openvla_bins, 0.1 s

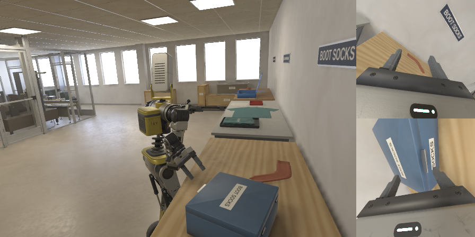R 92 265 1040, 61 75 -24, -53 62 58, 86. L 195 -81 1853, 90 5 -44, -41 -27 -87, 70. Base. Camera 1513, -6 -97 -24

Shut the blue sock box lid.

127 125 128 128 128 128 199 128 128 128 128 128 128 163 128 128 128
